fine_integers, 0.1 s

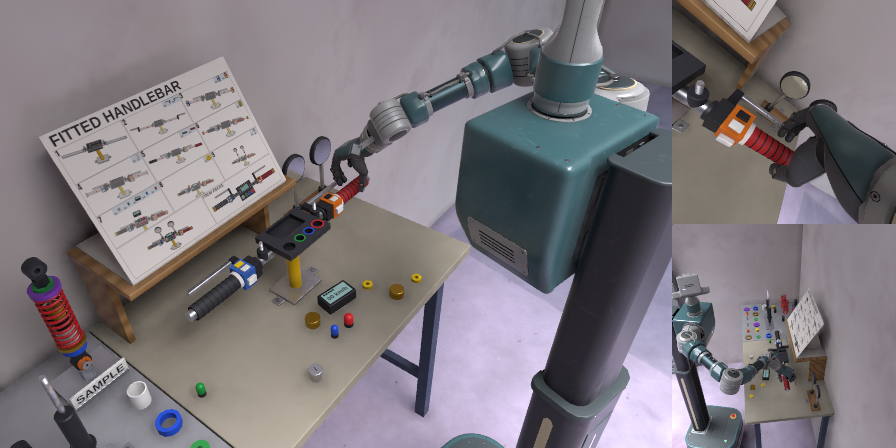R 568 -52 172, 1 -5 -100, 97 24 0, 41, tips 14 18 125, 23 74 126, 6 74 126, -10 42 58, -22 41 52. Base. Camera -305 627 924, 64 -46 -62, -61 -79 -3
56795,-5200,17228,19106,24445,-471,4107,1371,1826,12463,2305,7436,12560,596,7430,12569,-963,4165,5771,-2191,4117,5242,0,0,0

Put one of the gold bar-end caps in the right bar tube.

56259,-5191,19790,19005,24537,-464,4643,1425,1597,12463,2302,7751,12556,594,7746,12567,-963,4065,6371,-2091,3817,5642,5,-7,-4
